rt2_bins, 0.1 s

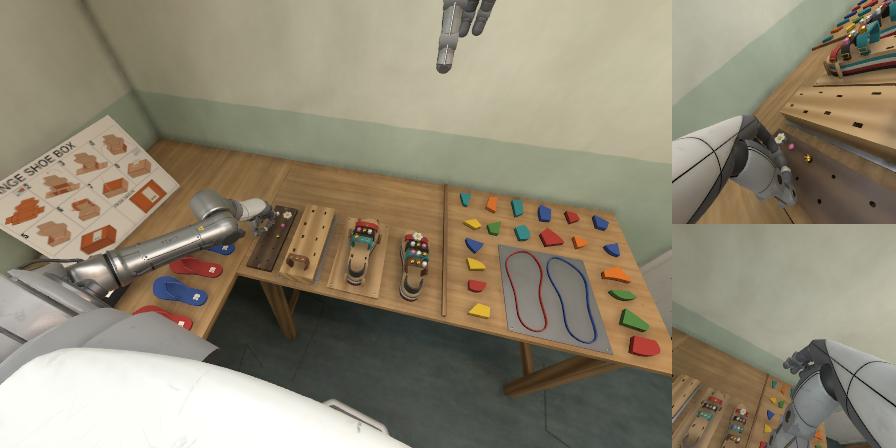R 545 70 623, 0 0 -100, 100 0 0, 104, tips 9 -10 133, 25 112 135, 7 113 135, -11 113 131. L 535 464 34, 6 -1 -100, -97 23 -6, 0, tips 18 -39 122, 19 -62 123, 7 -47 72, -11 -44 64. Base. Head 24 52. Camera 124 34 762, 56 25 -79, 41 -91 0

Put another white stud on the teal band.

0 128 128 128 128 128 128 0 128 128 128 128 128 128 128 128 128 128 128 128 129 125 144 128 128 128 255 128 128 128 128 128 128 128 128 127 128 128 128 128 128 128 128 128
